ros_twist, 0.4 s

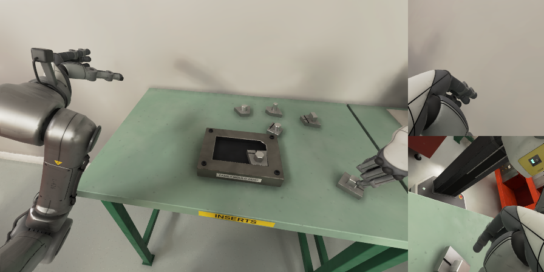R 447 -420 72, 29 14 -95, -69 72 -10, 23, tips 14 24 134, 16 78 136, 7 47 80, -11 44 71. L 601 262 302, 83 -50 -23, -54 -83 -16, 104, tips 9 10 133, 25 -112 135, 7 -113 135, -11 -113 131. Base. Camera 137 -1 488, 74 1 -67, 2 -100 0

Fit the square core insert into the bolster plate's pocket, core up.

right_twist: {linear: {x: 0.000, y: -0.001, z: -0.001}, angular: {x: 0.00, y: 0.00, z: 0.00}}
right_gripper: {position: 0.023}
right_thumb: {thumb_x: 0.000, thumb_y: 0.000, thumb_z: 0.000}
right_index: {index_x: 0.000, index_y: 0.000, index_z: 0.000}
right_middle: {middle_x: 0.000, middle_y: 0.000, middle_z: 0.000}
right_ring: {ring_x: 0.000, ring_y: 0.000, ring_z: 0.000}
left_twist: {linear: {x: 0.001, y: 0.001, z: -0.001}, angular: {x: 0.00, y: 0.00, z: 0.00}}
left_gripper: {position: 0.104}
left_thumb: {thumb_x: 0.000, thumb_y: 0.000, thumb_z: 0.000}
left_index: {index_x: 0.000, index_y: 0.000, index_z: 0.000}
left_middle: {middle_x: 0.000, middle_y: 0.000, middle_z: 0.000}
left_ring: {ring_x: 0.000, ring_y: 0.000, ring_z: 0.000}
cmd_vel: {linear: {x: 0.000, y: 0.000}, angular: {z: 0.000}}
